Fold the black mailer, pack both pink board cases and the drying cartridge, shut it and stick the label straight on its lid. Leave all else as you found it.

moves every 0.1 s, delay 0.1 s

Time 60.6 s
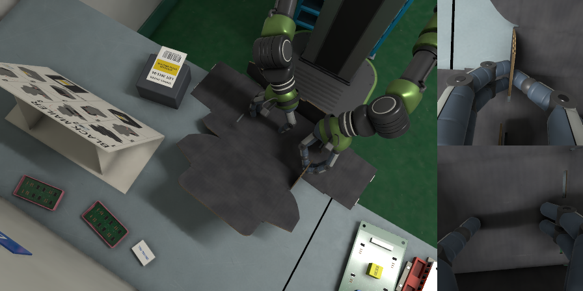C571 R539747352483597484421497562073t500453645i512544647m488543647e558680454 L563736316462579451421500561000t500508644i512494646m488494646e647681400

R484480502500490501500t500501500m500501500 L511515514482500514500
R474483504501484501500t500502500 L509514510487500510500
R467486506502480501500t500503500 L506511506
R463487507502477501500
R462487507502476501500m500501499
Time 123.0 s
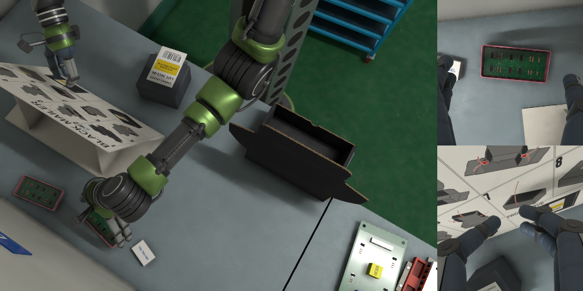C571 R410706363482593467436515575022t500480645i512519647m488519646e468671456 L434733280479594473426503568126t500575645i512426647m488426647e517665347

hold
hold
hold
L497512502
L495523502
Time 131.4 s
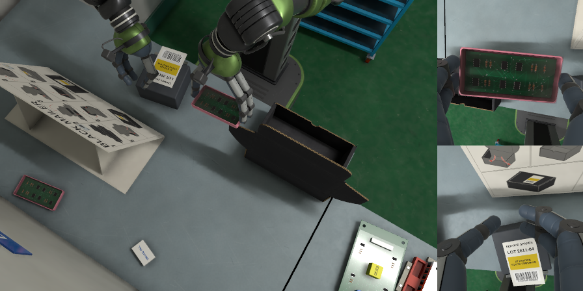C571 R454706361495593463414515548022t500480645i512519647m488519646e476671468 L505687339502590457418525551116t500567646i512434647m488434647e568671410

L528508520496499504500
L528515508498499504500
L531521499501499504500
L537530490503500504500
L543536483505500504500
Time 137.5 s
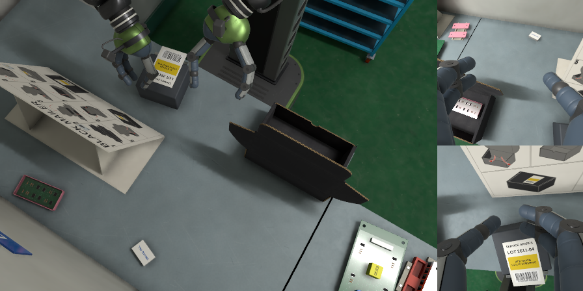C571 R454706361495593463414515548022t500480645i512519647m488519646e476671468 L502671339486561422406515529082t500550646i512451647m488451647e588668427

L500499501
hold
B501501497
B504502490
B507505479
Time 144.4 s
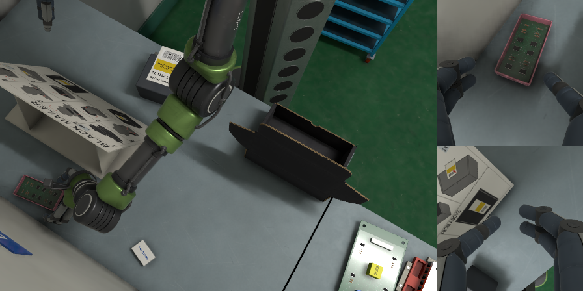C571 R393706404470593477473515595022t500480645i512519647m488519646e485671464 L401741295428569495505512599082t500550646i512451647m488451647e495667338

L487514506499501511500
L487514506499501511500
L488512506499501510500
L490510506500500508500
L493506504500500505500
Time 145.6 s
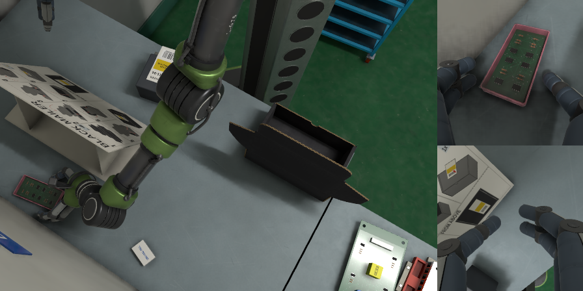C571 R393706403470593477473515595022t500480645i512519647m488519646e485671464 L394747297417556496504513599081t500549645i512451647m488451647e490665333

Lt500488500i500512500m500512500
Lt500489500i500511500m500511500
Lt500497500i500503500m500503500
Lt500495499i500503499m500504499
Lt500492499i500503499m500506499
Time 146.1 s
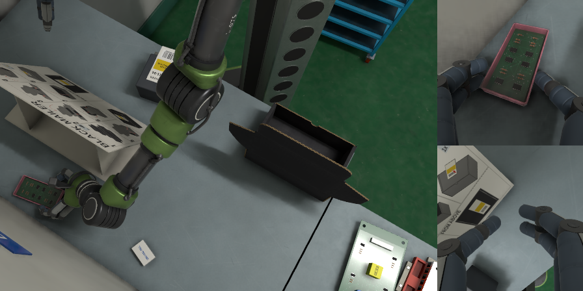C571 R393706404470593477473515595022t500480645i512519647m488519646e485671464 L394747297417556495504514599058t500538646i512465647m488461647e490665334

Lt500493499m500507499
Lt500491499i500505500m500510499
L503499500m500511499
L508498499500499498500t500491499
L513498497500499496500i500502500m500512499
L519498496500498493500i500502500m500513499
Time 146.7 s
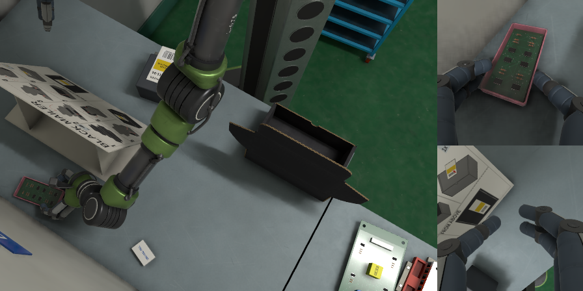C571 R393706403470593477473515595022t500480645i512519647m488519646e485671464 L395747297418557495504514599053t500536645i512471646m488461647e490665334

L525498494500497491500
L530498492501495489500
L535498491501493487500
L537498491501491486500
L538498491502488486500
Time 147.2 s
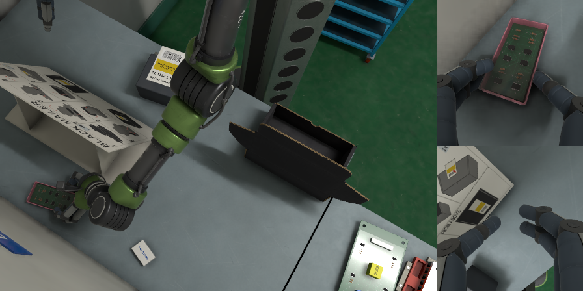C571 R393706404470593477473515595022t500480645i512519647m488519646e485671464 L405747294426567492500512599052t500536645i512473646m488461647e497668339

L539498491502486486500
L538499490503485486500
L536499490503484487500
L534499491504484488500
L530500493503485489500
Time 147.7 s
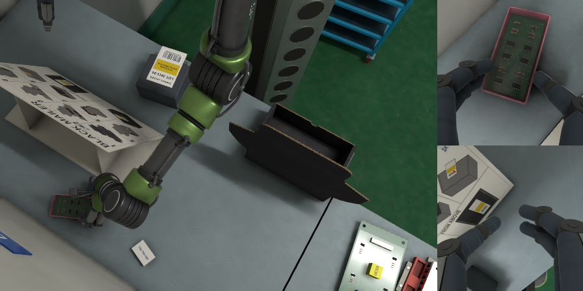C571 R393706404470593477473515595022t500480645i512519647m488519646e485671464 L420747290442580482484511598051t500536645i512473646m488462647e505670346

L524500495503487492500
L516501497502491494500
hold
L505502499
L503502500501499499500
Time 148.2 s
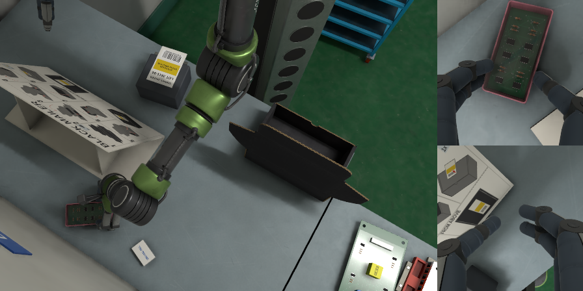C571 R393706404470593477473515595022t500480645i512519647m488519646e485671464 L429747288454586477470510595051t500536645i512473645m488462647e508671350

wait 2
Lt500493499m500508499
Lt500498500m500503500
Lt500501500i500499500m500499500
Lt500502500i500498500m500498500
Lt500503500i500496500m500496500
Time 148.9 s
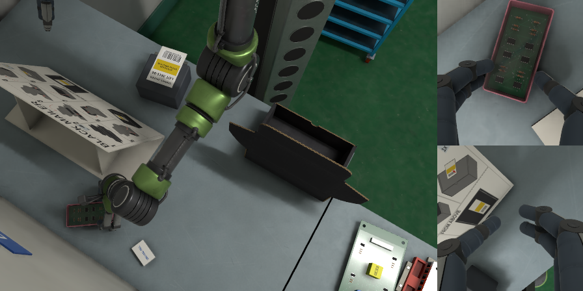C571 R393706404470593477473515595022t500480645i512519647m488519646e485671464 L430747287455586477470510595053t500538646i512473645m488461648e508671350

Lt500504500i500494501m500495500
Lt500512500i500479502m500489500
Lt500510500i500480501m500492499
Lt500511500i500486500m500496499
Lt500508499
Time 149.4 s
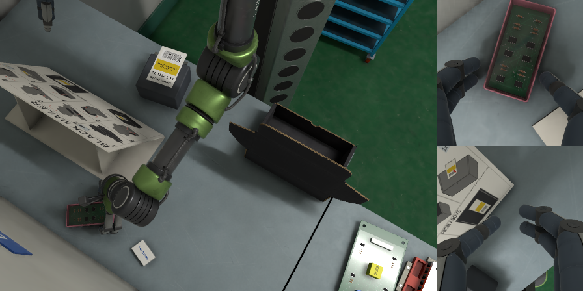C571 R393706403470593477473515595022t500480645i512519647m488519646e485671464 L430747287455587477469509595077t500547646i512453646m488452647e508671350

L498500501500501499500t500507499i500499500
L491501500502506496500
L483500499504511492500
L476500498505515488500t500502500
L474500497505515487500
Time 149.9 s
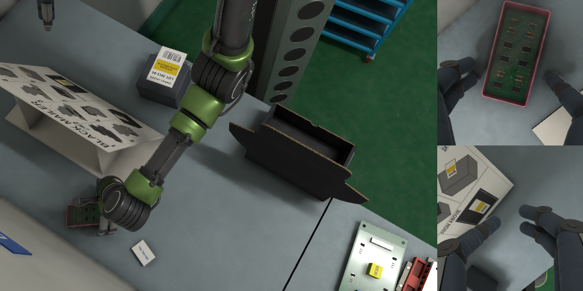C571 R393706404470593477473515595022t500480645i512519647m488519646e485671464 L427747287458589483476508597083t500552645i512452646m488452647e505670347

L481499498504511490500t500500501
L489499499t500498501
hold
Lt500497501
Lt500497500
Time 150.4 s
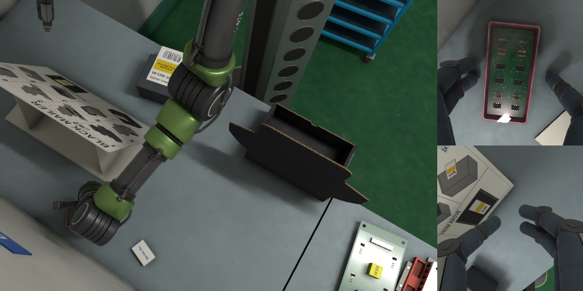C571 R393706404470593477473515595022t500480645i512519647m488519646e485671464 L421747287467594492489505599083t500552646i512452646m488452647e495667336

Lt500497500
Lt500493500i500509500m500508500
Lt500488500i500512500m500512500
Lt500488500i500512500m500512500
Lt500488500i500505500m500510500
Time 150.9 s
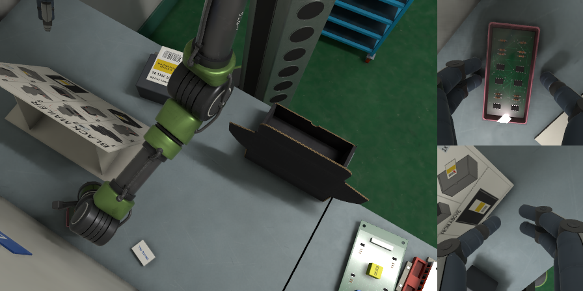C571 R393706404470593477473515595022t500480645i512519647m488519646e485671464 L421747287467594492489505599066t500543646i512460646m488460647e495667336

Lt500495500i500505500m500505500
Lt500495500i500504500m500504500
Lt500498499i500502500m500502499
Lt500494499i500504500m500505499
Lt500491498i500506499m500507499
hold
L501499501t500491499i500507499m500508499
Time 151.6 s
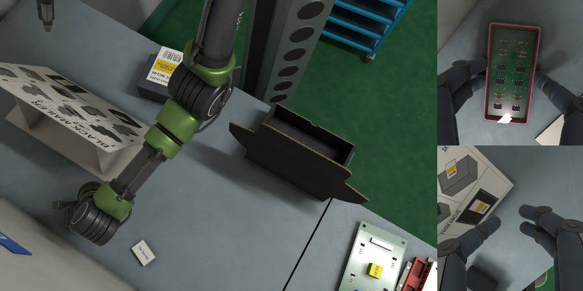C571 R393706403470593477473515595022t500480645i512519647m488519646e485671464 L421747286467594491489505599054t500536645i512465647m488465646e495667336

L502499501
L502497501
L502494501
L501487501
L501477501
L501469501
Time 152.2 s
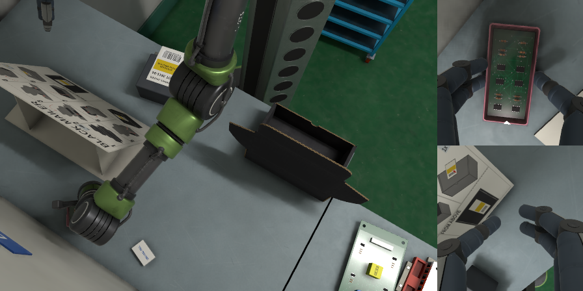C571 R393706403470593477473515595022t500480645i512519647m488519646e485671464 L421745286467594491489505599053t500535645i512466646m488465647e495667337

L501464501
L501469501i500501500m500510499
L500479501
hold
hold
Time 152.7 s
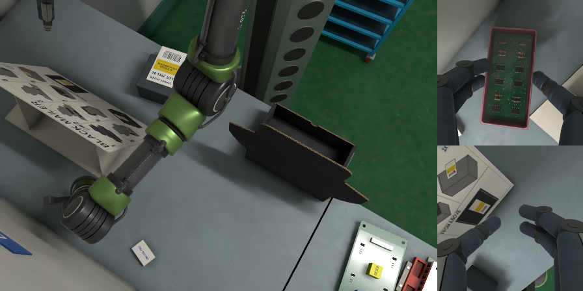C571 R393706404470593477473515595022t500480645i512519647m488519646e485671464 L421734287467594491489505599051t500534645i512469646m488464647e497668339

hold
L501499501
L500496502
L494479509500498500500
L487460517500495500500
L481444523499493500500
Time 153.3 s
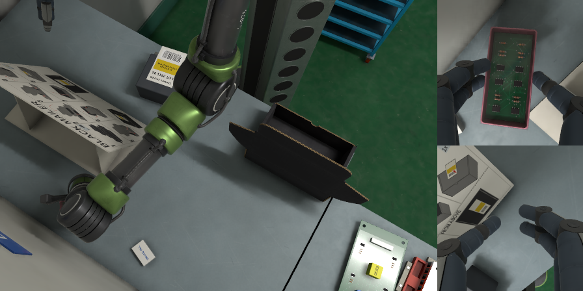C571 R393706403470593477473515595022t500480645i512519647m488519646e485671464 L419729288467594491487505599051t500534645i512469646m488464647e498668340

L479438526499492500500
L478435527500491500500
L478435527500491500500
L478435527500491500500
L478436526500492500500
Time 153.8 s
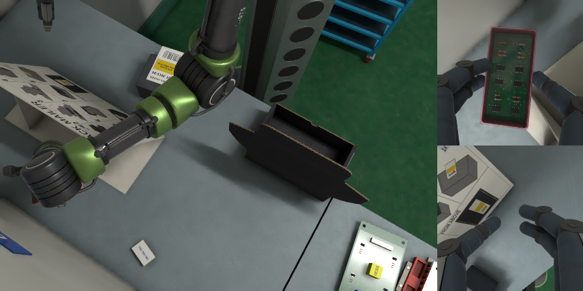C571 R393706404470593477473515595022t500480645i512519647m488519646e485671464 L411706298469594486476506597051t500534645i512469646m488464647e497669343

L480438526501492500500
L481442525501493500500
L487452525500494500500
L492462527500495500500
L500469535500496500500
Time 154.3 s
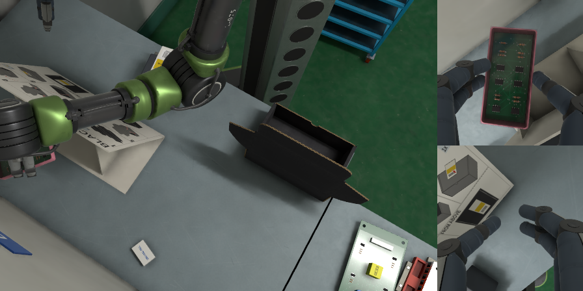C571 R393706404470593477473515595022t500480645i512519647m488519646e485671464 L403682309471594483466506594051t500534645i512469646m488464647e490667343

L506472544500496500500
L511473554501496499500
L513472560501496499500
L514473562501496499500
L514475561
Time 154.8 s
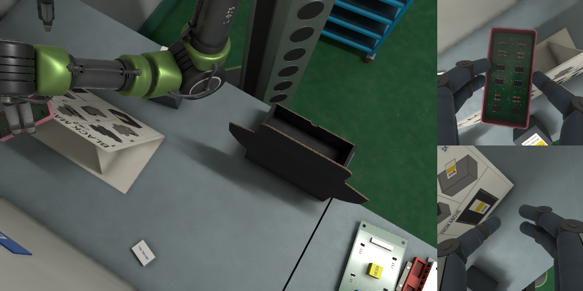C571 R393706404470593477473515595022t500480645i512519647m488519646e485671464 L406672327473594482461506592051t500534645i512469646m488464647e492668348

L513482552501497500500
L513492544
L513504538502499499500
L515515536503500498500m500511498
L518527539504501498500
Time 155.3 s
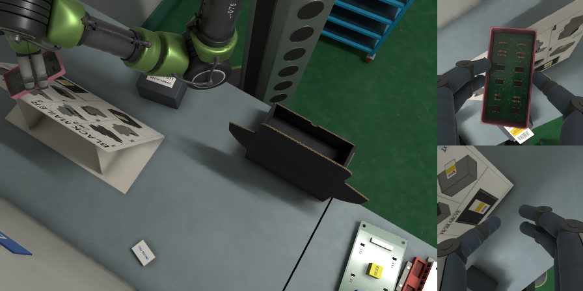C571 R393706404470593477473515595022t500480645i512519647m488519646e485671464 L411668346474595482458506591051t500534645i512469646m488464647e496669354

L522537543505501497500
L524543547506501497500
L526545548506501497500
L526546549506501497500
L526546549506502497500
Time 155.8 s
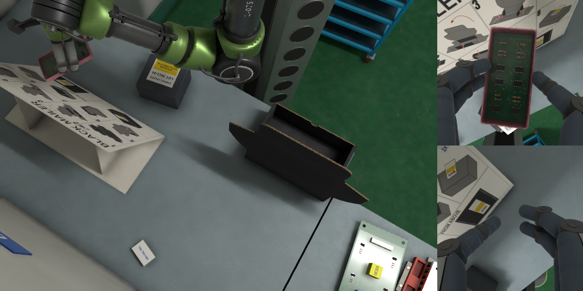C571 R393706404470593477473515595022t500480645i512519647m488519646e485671464 L419683364478597489459501591051t500534645i512469646m488464647e512671357

L526546549506502497500
L526546549506502497500
L526545549506501497500
L524543546506501497500
L518531533
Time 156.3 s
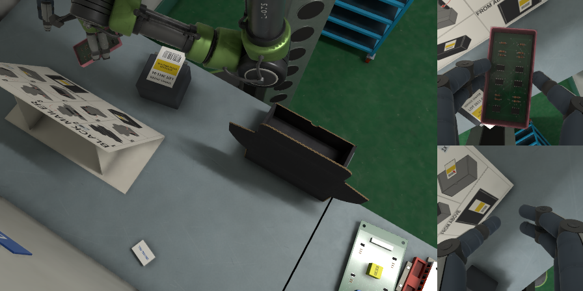C571 R393706404470593477473515595022t500480645i512519647m488519646e485671464 L429702385482598496461496592051t500534645i512469646m488464647e527670355

L511517519503501499500
L505506507
hold
hold
hold
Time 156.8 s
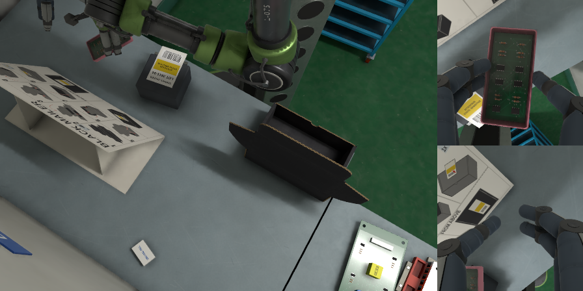C571 R393706404470593477473515595022t500480645i512519647m488519646e485671464 L432708391484599500462494592051t500534645i512469646m488464647e530669353

B499500503
B495500510
B489501522
B482502533
B477502544
B473502553
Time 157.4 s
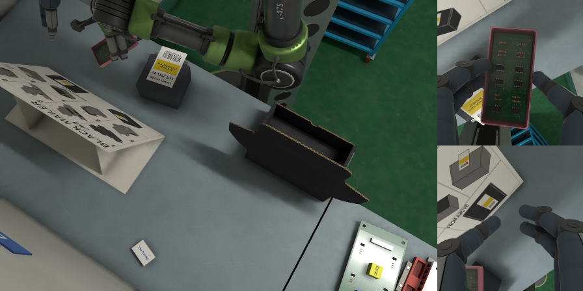C571 R399707395472593475466515593022t500480645i512519647m488519646e488671462 L439708386484599499455494589051t500534645i512469646m488464647e544669355

B469502562
B465503568
B463502573
B462502577
B461502579
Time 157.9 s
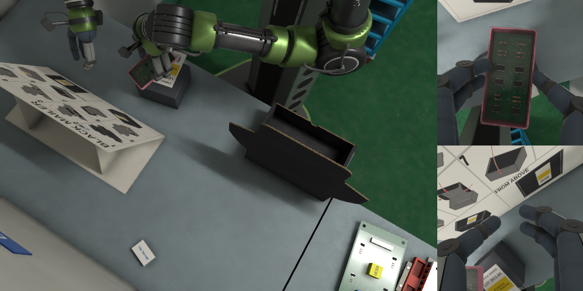C571 R427706370479593469444515582022t500480645i512519647m488519646e495671456 L468708371485599495434494575051t500534645i512469646m488464647e576669368

B460502578
B461502576
B463502573
B466502567
B470502560
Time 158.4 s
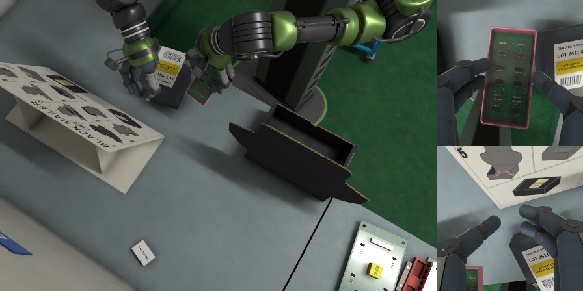C571 R461706352487593464425514564022t500480645i512519647m488519646e503671453 L500708363486599491417493555051t500534645i512469646m488464647e602669386

B475502551
B479502542
B484502532
B490501520
B496500509
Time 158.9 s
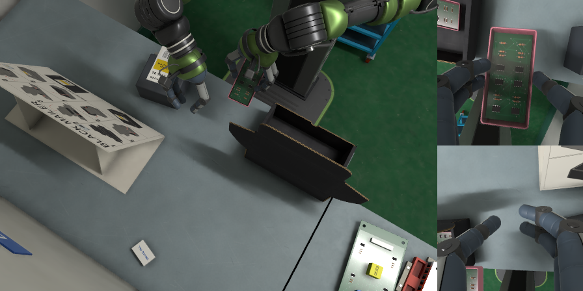C571 R486706345494593463414515550022t500480645i512519647m488519646e509671452 L523708363488599489408494539051t500534645i512469646m488464647e619669404

hold
hold
hold
hold
hold
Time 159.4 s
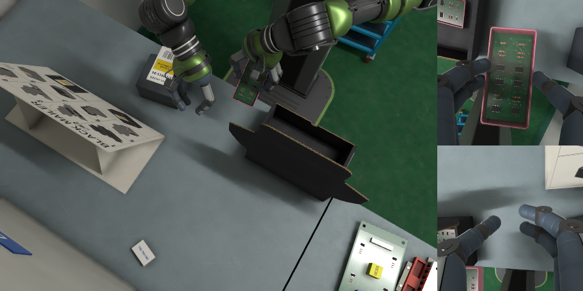C571 R487707344495593463414515548022t500480645i512519647m488519646e510671452 L524708363489599488408494538051t500534645i512469646m488464647e620669405

L515506487494502500500
L527513471488503500500
L537519459484505501500
L541521456482505501500
L543522455481505501500
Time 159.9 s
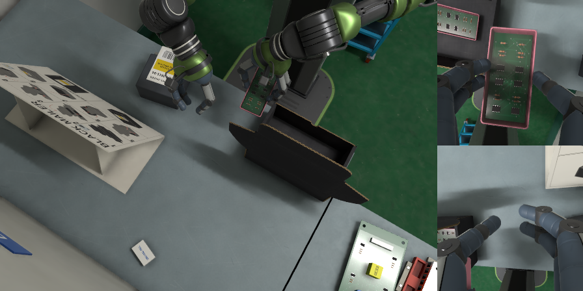C571 R488706344495593463414515548022t500480645i512519647m488519646e510671452 L531712356488597479409497541051t500534645i512469646m488464647e623668410

L543522455481505500500
L544522455481505500500
L542520456482505500500
L534518465485504500500
L524516476490503500500
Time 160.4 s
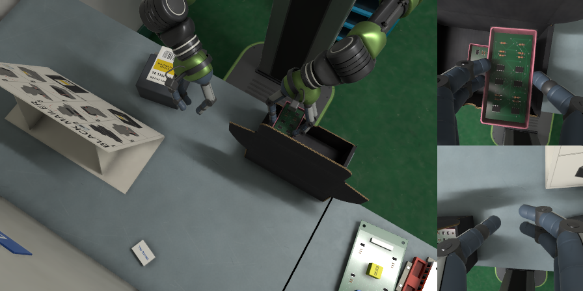C571 R488706344495593463414515548022t500480645i512519647m488519646e510671452 L548720337484589457412507547051t500534645i512469646m488464647e624666421

L513521488494502500500
L506528495
L502537499
L501542500
L500538501
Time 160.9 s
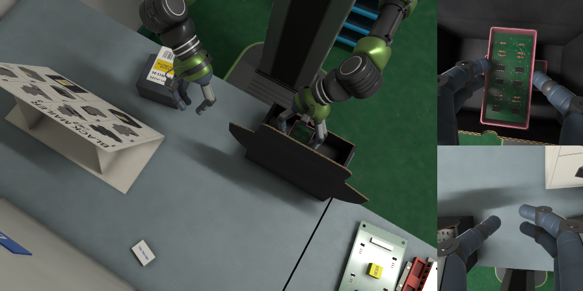C571 R488706344495593463414515548022t500480645i512519647m488519646e510671452 L554732330483584449414512549051t500534645i512469646m488464647e620666423

L500530501
L500518501
hold
hold
hold
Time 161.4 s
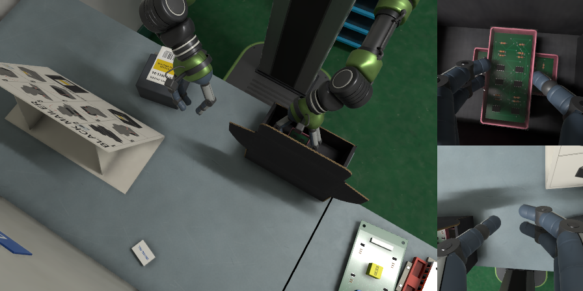C571 R488706344495593463414515548022t500480645i512519647m488519646e510671452 L553742330483584449414512549051t500534645i512469646m488464647e619667421

hold
Lt500494499i500500501m500509498
Lt500498500i500500501m500503500
Lt500501500i500499500m500499500
Lt500502500i500498499m500498500
Lt500504500i500496499m500497500
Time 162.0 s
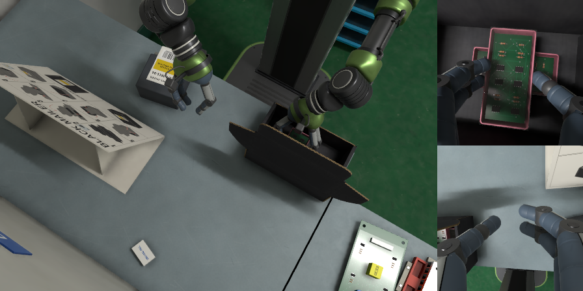C571 R488706344495593463414515548022t500480645i512519647m488519646e510671452 L553742330483584449414512549052t500535645i512469647m488463647e619667421

Lt500504500i500495500m500496500
Lt500509500i500488501m500492500
Lt500508500m500494500
Li500492500
hold
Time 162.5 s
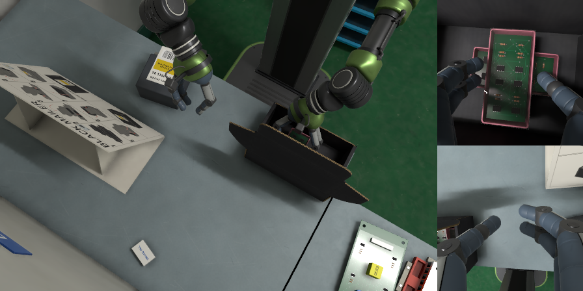C571 R488706344495593463414515548022t500480645i512519647m488519646e510671452 L553742330483584449414512549069t500544646i512459647m488456647e619667421

hold
hold
L500477501t500495500i500505500m500508499
L500456502m500510499
L500445502500499500500t500495500i500505500m500505500
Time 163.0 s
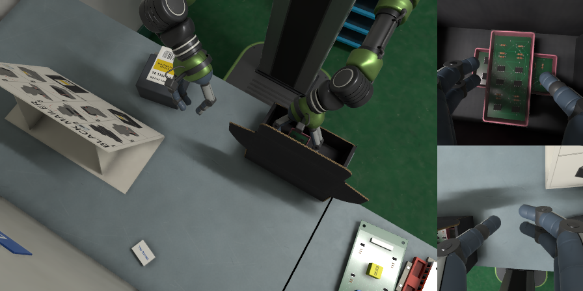C571 R488706344495593463414515548022t500480645i512519647m488519646e510671452 L553737330483584449414512549066t500543645i512459646m488461646e620666422

L502448500t500495500i500505500m500504500
L509456494501496500500t500499500i500501500m500501500
L518461486501494500500t500496500i500503500m500504500
L528461478503490500500i500503500m500501500
L534457472503487500500m500502500
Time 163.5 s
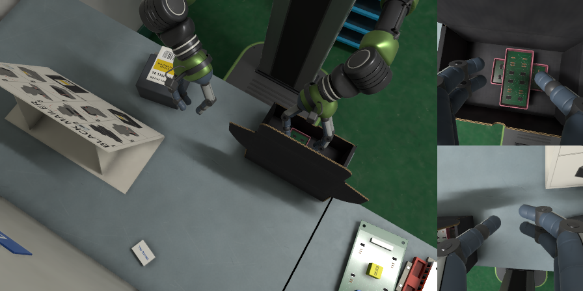C571 R488706344495593463414515548022t500480645i512519647m488519646e510671452 L557720328485585449411511545058t500538646i512462647m488464647e620665425

L538453468504486500500t500499500m500499500
L540451467504485500500m500499500
L540451467504485500500m500499500
L540451468504484500500
L540451468504485500500
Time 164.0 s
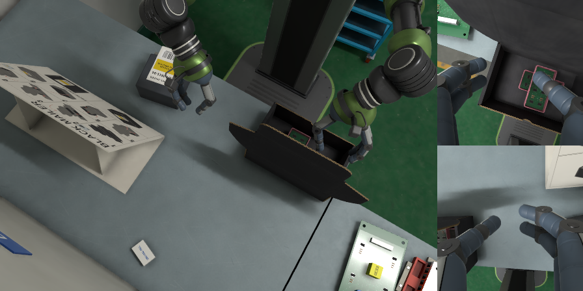C571 R488706344495593463414515548022t500480645i512519647m488519646e510671452 L572701315494588452404508528055t500537646i512464647m488464646e611668420

L540451469504485500500
L539453469504484500500
L536458469504484500500
L532467469504483500500
L527476469504482500500
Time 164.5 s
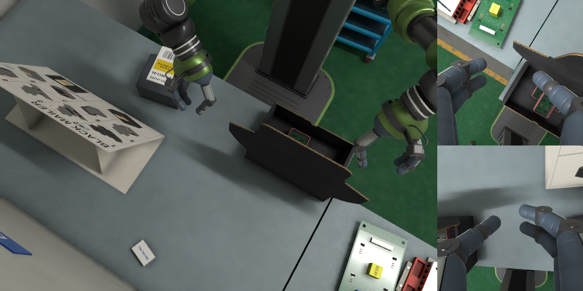C571 R488706344495593463414515548022t500480645i512519647m488519646e510671452 L589681300504591458400506504055t500537646i512464647m488464646e605671399

L524485467505480500500
L522490464505478500500
L521494462505477500500
L520495462505476500500
L520495462504476500500
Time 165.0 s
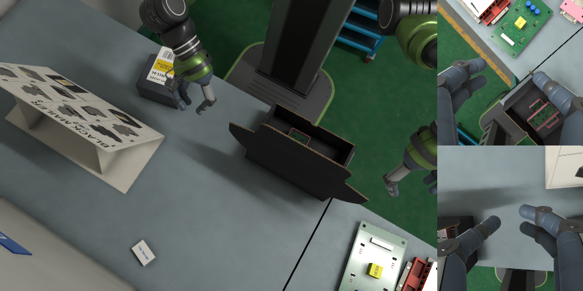C571 R488706344495593463414515548022t500480645i512519647m488519646e510671452 L598678287514593467403507478055t500537646i512464647m488464646e605670385

L519495464504477500500
L514495475503484500500
L508497487
L503498496
hold
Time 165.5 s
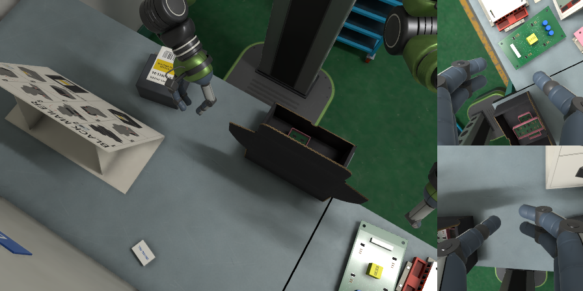C571 R488706344495593463414515548022t500480645i512519647m488519646e510671452 L604676276521595476411508456055t500537646i512464647m488464646e606667371

hold
hold
B502498497
B507494487
B514488473
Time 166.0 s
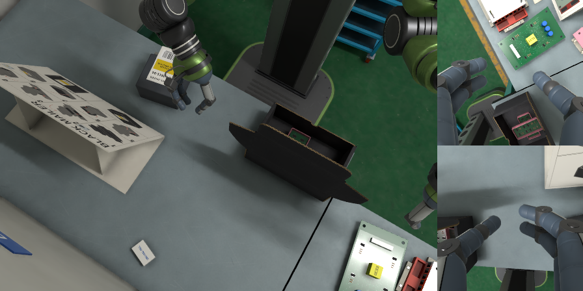C571 R486706345494593463414514550022t500480645i512519647m488519646e508671452 L601676275520595475410508457055t500537646i512464647m488464646e603667370

B521481459
B527475448
B531470438
B534467431
B536465427
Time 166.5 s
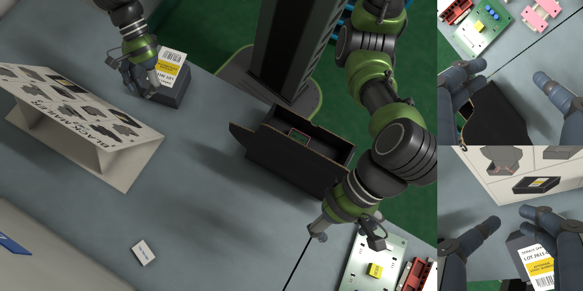C571 R447707359487593465426515566022t500480645i512519647m488519646e492671460 L545677267515595472403508476055t500537646i512464647m488464646e568667360

B536464427
B535465429
B532468433
B529472440
B524477450
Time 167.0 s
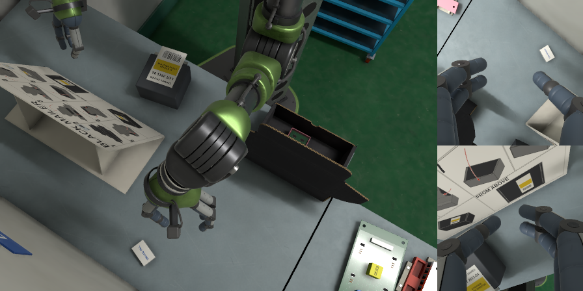C571 R407707386479593469444515582022t500480645i512519647m488519646e477671472 L481676274508595469400508500055t500537646i512464647m488464646e530667358

B519483463
B512489477
B505496490
hold
hold
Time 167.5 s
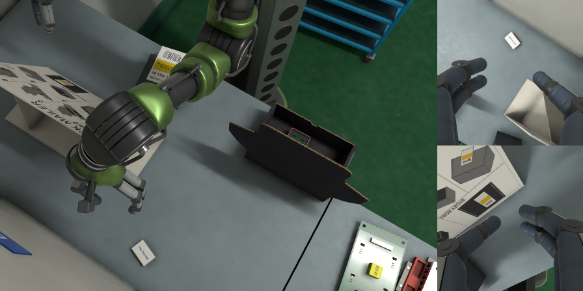C571 R393706401476593471452515587022t500480645i512519647m488519646e470671480 L455676281505595468401508510055t500537646i512464647m488464646e508667360

hold
hold
hold
hold
hold
